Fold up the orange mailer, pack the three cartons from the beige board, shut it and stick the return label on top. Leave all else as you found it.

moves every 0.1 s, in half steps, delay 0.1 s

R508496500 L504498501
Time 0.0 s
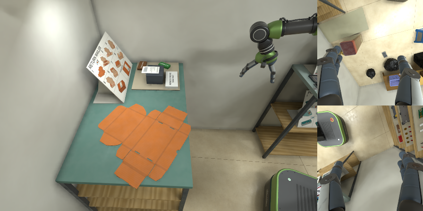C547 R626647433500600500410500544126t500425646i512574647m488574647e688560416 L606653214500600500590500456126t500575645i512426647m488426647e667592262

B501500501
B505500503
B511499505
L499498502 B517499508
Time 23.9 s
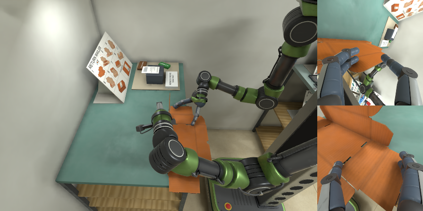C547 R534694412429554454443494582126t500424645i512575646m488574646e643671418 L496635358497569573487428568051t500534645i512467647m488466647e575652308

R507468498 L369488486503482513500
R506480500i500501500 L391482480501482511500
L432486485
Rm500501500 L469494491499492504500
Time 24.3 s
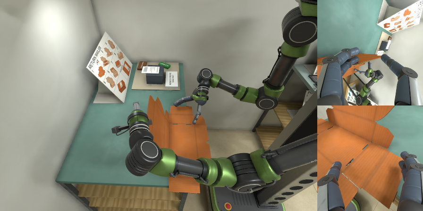C547 R535690412429554454443494582126t500422644i512577645m488576645e643671418 L477633356487567573486426566051t500534645i512467647m488466647e566644307

L490498497
hold
L502498501
hold
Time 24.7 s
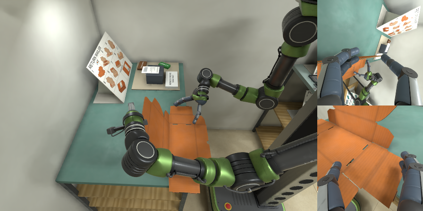C547 R535690412429554454443494582126t500422644i512577645m488577645e643670418 L476633355485568572485426566051t500534645i512467647m488466647e565644307

hold
L504500501
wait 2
R502496501 L504496499
R502486501e498488501 L504486499m500501499e500488500
R502472501e498472501 L504472499e500472500
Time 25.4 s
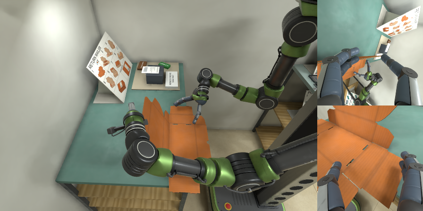C547 R535689412429554454443494582126t500422644i512577645m488577645e643670418 L476633355485568572485426566050t500534645i512467647m488467647e566644307

R502454501e498456501 L502454501e498454499
R502440499e498448501 L502440501e496444501
R502432499e496446501 L502432501e494440500
R502434499e496446501 L504434501e496440501
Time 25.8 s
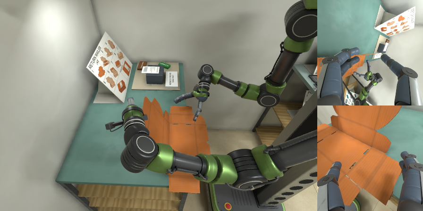C547 R535681412429554454443494582126t500422644i512577645m488577645e643663418 L476624355485567572485426566050t500534645i512467647m488468646e565636307

R502440501e496444501 L502440501e498442499
R502444501e498444501 L502442501e498442499
R502444501e498444501 L502444499e498442499
R502444501e498444501 L502442499e498442499
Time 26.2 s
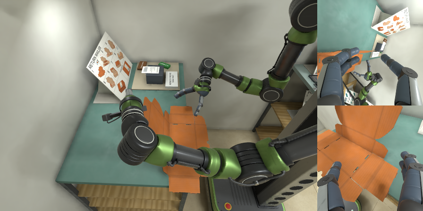C547 R535671412430554454443494582126t500422644i512577645m488577645e643654418 L476615356485568572485426566050t500534645i512467647m488468646e565627307

R502444499e498444501 L504444499e500444500
R502444499e498444501 L504444501e498442499
R502444499e498444501 L504444501e498442499
R502446501e498444501 L502446501e500442500
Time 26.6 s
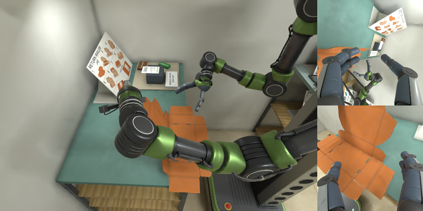C547 R535662412430554454443494582126t500422644i512577645m488577645e643645418 L476606355485568572485426566050t500534645i512467647m488468646e565618307

R502456501e498444501 L502454501e502446501
R502470501e498458499 L502470499e502460501
hold
hold
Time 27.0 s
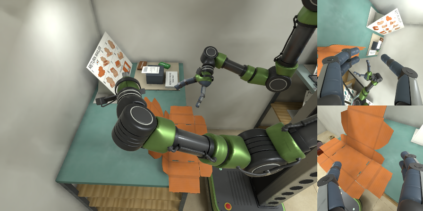C547 R535657412430554454443494582126t500422644i512577645m488577645e643638418 L476600355485568572485426566050t500534645i512467647m488468646e566611307

L502496501
hold
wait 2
R519506493501510488500t500503502i500495502m500494502 L521526506491494510500t500505501i500495500m500494501
R533514486504520478500t500510502i500488501m500487501 L540556513480488519500t500512501i500487500m500487501
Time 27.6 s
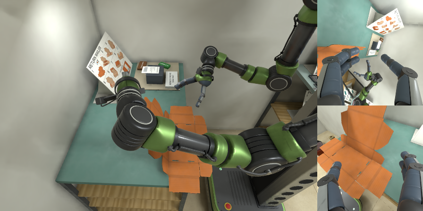C547 R535657412430554454443495582126t500422644i512577645m488577645e644637418 L476600356485568572485426566050t500534645i512467647m488468646e567612307

R547522480505528468500 L559586519471484523500t500512500
R554524478507530467500t500513500i500488500m500488500 L569600521466482524500
R557528476508532465500t500511500i500488500m500489500 L573610523465484521500
R555532474508534465500t500511500i500488500m500488500 L572616524466486517500
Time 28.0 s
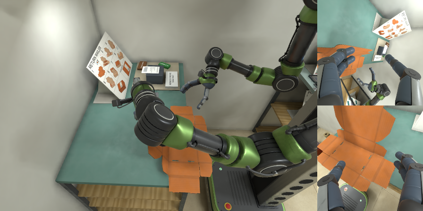C547 R542661409434567466455500589110t500435646i512563647m488562647e653636415 L484614358471575559488435575074t500546646i512455647m488456647e582624311

R556536472507534467500t500512500i500488500m500488500 L572618524465490513500
R556540470509536469500t500511500i500488500m500489500 L572618524464492509500
R559542469508536471500t500511500i500488500m500488500 L573618523464496509500
R561544467510538474500t500511500i500488500m500488500 L574618525463498506500
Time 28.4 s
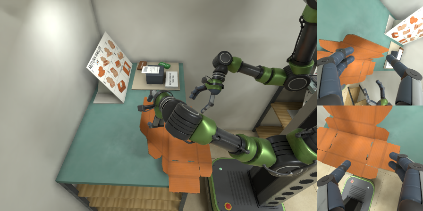C547 R551667405443580482473503596083t500448646i512548647m488548647e664634416 L495633362462582542487450586075t500547645i512455647m488455647e599632314

R562548465508540477500t500511500i500488500m500488500 L574618525463502506500
R562552464507542481500t500511500i500494500m500495500 L572618524461504506500
R558556462504544487500t500506500i500495500m500495500 L572616524459508507500
R556558462503544490500t500505500i500496500m500496500 L570616524456510508500
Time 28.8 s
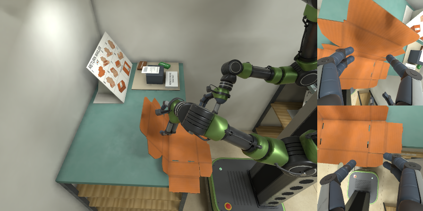C547 R560675400451587498496500600059t500461646i512537647m488537647e674630423 L506653365459588524489469594075t500547645i512455647m488455647e612636315

R552558463499542496500i500498500m500498500 L568610523456514508500
R548556464498538501500t500511498i500492499m500492499 L563606520456516508500
R543556464492534506500t500503500i500498500m500497500 L553600517462516508500
R537554465487532509500t500510498i500492499m500492499 L542600514469514508500
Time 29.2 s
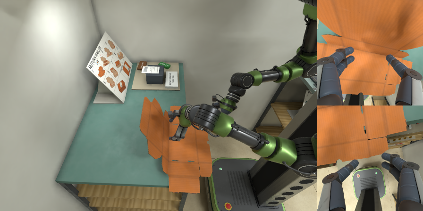C547 R568685394455589509519500598047t500468645i512532646m488532646e678627436 L516671368456589506497492600075t500547645i512455647m488455647e621637315

R528554468482526512500t500497500i500502500m500502500 L529600508477512506500
R516554471477522514500t500497500 L519600505484508506500
R503558476478516512500 L512588501
R488560482480510511500t500497501 L508570500
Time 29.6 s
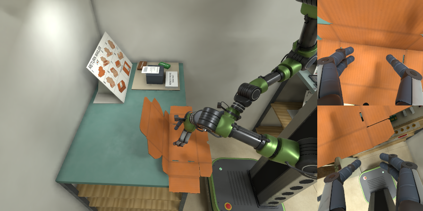C547 R572694389451587508533511594047t500468645i512532646m488532646e677626445 L521687370452588497503505600075t500547645i512454647m488455647e624637314

R470564489488506507500 L504550499
R457558498493504504500 L502536501
R458520503493502496500 L502526499
R465476507489500488500 Lm500501500
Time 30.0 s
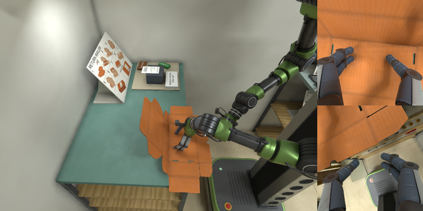C547 R568703388447585503536519591050t500466646i512533646m488533646e673628439 L521693370451587497504506600075t500546645i512454647m488453646e624637314

R471446508480500482500
R471434513473504478500
R467436514467508476500 Lm500502501
R465442515463512475500 Lt500501501
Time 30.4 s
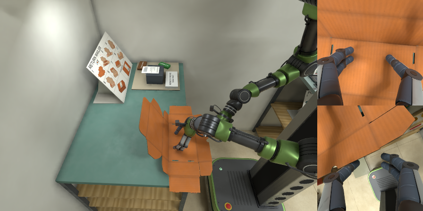C547 R564697389456590494538524589049t500467646i512533646m488533646e675629430 L521693370450587497503506600075t500546645i512454647m488454646e623637315

R465452515461516475500
R463462514461518475500t500499500 Lt500501501
R463468514461520475500
R460474516464522473500 Lm500502502
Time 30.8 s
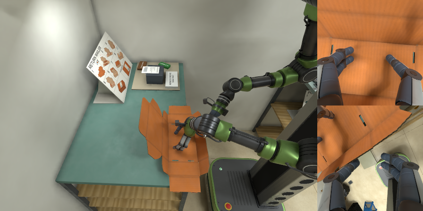C547 R560690390467592478549536579049t500466646i512533646m488533646e670632422 L521693370450587497503505600075t500546645i512454647m488454646e623637315

R456480517467524470500
R454486516472526467500t500498500
R452492516478528467500
R450498515486530467500 L505524495499502496500
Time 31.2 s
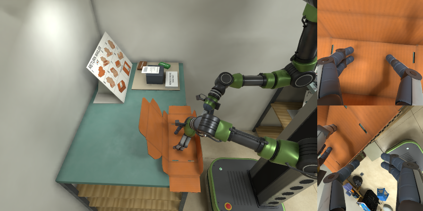C547 R554687392478591465564540566049t500466645i512533646m488533646e661635419 L521693370450587497503506600075t500546646i512454647m488454646e623637315

R451504513495534465500
R454506510501534467500
R467506507503526476500t500497500
R480504505
